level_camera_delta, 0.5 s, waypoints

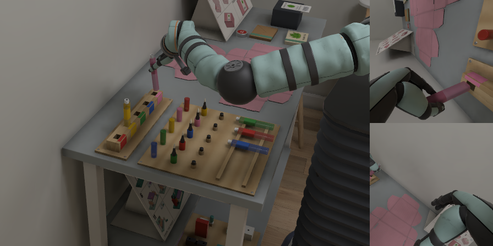R 301 342 1407, 0 100 0, -87 0 50, 81, tips 13 -10 103, 18 89 104, 3 90 105. L -56 650 1252, -67 73 16, -37 -13 -92, 7, tips 14 -25 104, 13 -52 106, 6 -37 58. Base. Camera 765, 3 56 83, 100 -5 0

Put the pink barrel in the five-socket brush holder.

R501500499500500500500 L497508500500500500493t499495499i501505498m500500501 B500500500
